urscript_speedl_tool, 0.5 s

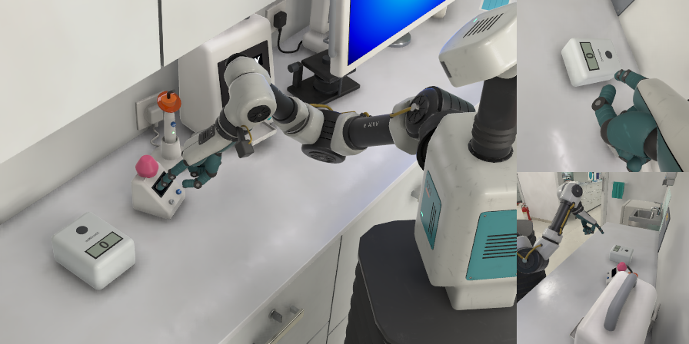R -57 1115 1262, 11 99 7, -99 11 -2, 0, tips 40 83 85, 26 137 104, 6 29 79, -8 24 81, -18 30 92. Camera 2140, 2 65 76, 100 -4 0

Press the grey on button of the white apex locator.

speedl(in_tool([-0.149, -0.053, 0.134, 0.37, -0.17, 0.29]), a=5)
rq_move(255)
set_thumb([-0.005, 0.000, 0.001])
set_index([0.002, 0.014, -0.015])
set_middle([0.000, 0.006, -0.010])
set_ring([-0.001, 0.003, -0.012])
set_little([0.001, -0.003, -0.008])
